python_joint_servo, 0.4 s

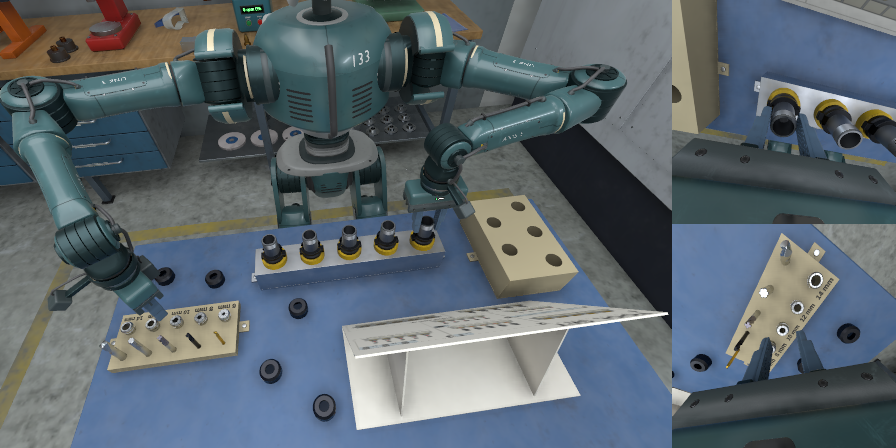R joints 111 71 -122 103 -87 76 -105, 428 -390 111, 0 0 -100, -71 -70 0, 34. L joints 92 53 -97 133 87 -86 79, 326 176 129, 0 1 -100, 0 -100 -1, 35. Torso joints 423. Base. Camera 760 -64 690, -64 6 -77, 13 99 -3
right.servo_j([1.929, 1.236, -2.133, 1.794, -1.511, 1.329, -1.831])
right.gripper.move(0.034)
left.servo_j([1.604, 0.928, -1.691, 2.316, 1.519, -1.495, 1.386])
left.gripper.move(0.035)
torso.move(0.423)
base.move(0.000, 0.000, 0.000)

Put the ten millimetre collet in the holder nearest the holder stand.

right.servo_j([1.925, 1.237, -2.135, 1.801, -1.515, 1.324, -1.824])
left.servo_j([1.612, 0.928, -1.683, 2.316, 1.533, -1.503, 1.385])
left.gripper.move(0.046)
